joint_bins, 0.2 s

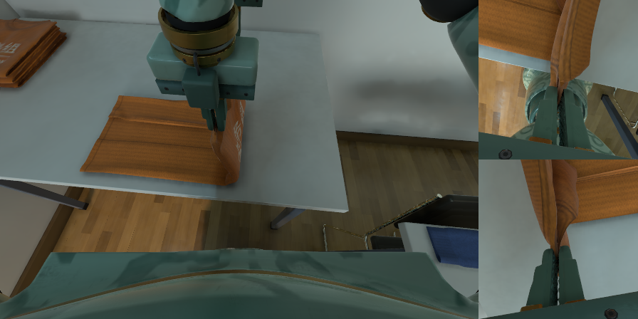R joints 116 1 -91 60 -118 119 25, 569 14 235, 0 -1 -100, 9 100 -1, 4. L joints 121 20 -87 120 146 -109 129, 361 36 234, 0 0 -100, -10 -100 0, 5. Torso joints 236. Base. Head 0 63. Camera 173 0 470, 46 0 -89, 0 -100 0

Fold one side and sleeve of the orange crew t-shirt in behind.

128 116 127 113 129 128 125 0 128 139 127 135 129 127 125 0 129 128 128 128 128 128
